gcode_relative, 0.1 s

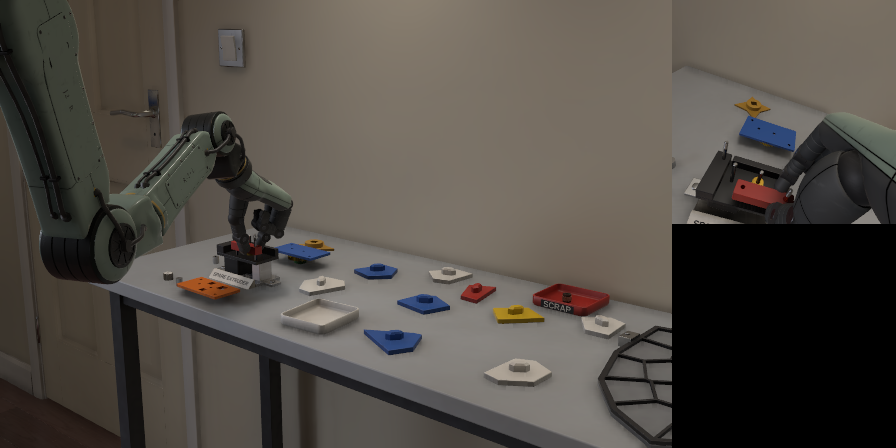R 622 236 77, 5 27 -96, 98 -18 0, 3, tips 20 39 148, 22 70 150, 8 53 76, -13 51 68. Camera -401 -961 499, 70 68 -24, 69 -72 -1

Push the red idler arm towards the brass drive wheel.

G91 G1 X0.1 Y-0.2 Z-2.5 A0.0 B0.0 C0.0 S0.0
M100 (middle) 0.0 1.0 -0.9
M100 (ring) 0.0 1.0 -0.9
